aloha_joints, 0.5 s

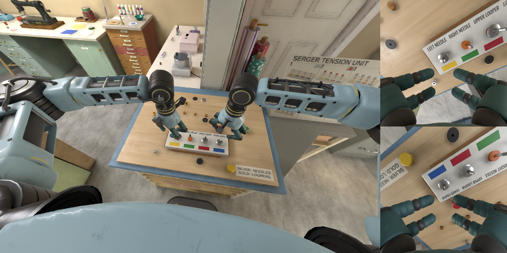R joints 96 36 -101 112 92 -81 15, 414 -90 110, 0 0 -100, 50 87 0, 28, tips 19 -22 109, 19 22 109, -19 21 109, -19 -22 109. L joints 85 46 -89 122 -94 90 -44, 382 127 117, 0 0 -100, -50 -86 0, 28, tips 19 22 109, 19 -22 109, -19 -22 109, -19 22 109. Torso joints 719. Base. Head 9 56. Camera 124 11 557, 55 8 -83, 15 -99 0
[1.489, 0.807, -1.548, 2.137, -1.640, 1.575, -0.768, 0.25, 0.019, 0.022, 0.109, 0.019, -0.022, 0.109, -0.019, -0.022, 0.109, -0.019, 0.022, 0.109, 1.675, 0.625, -1.762, 1.948, 1.601, -1.420, 0.267, 0.25, 0.019, -0.022, 0.109, 0.019, 0.022, 0.109, -0.019, 0.021, 0.109, -0.019, -0.022, 0.109, 0.719, 0.000, 0.000, 0.000, 0.150, 0.974]

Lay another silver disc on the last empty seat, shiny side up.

[1.490, 0.807, -1.548, 2.137, -1.640, 1.575, -0.768, 0.26, 0.019, 0.022, 0.109, 0.019, -0.022, 0.109, -0.019, -0.021, 0.109, -0.019, 0.021, 0.109, 1.685, 0.624, -1.750, 1.947, 1.619, -1.437, 0.264, 0.25, 0.019, -0.022, 0.109, 0.019, 0.022, 0.109, -0.019, 0.022, 0.109, -0.019, -0.022, 0.109, 0.719, 0.000, 0.000, 0.003, 0.150, 0.974]
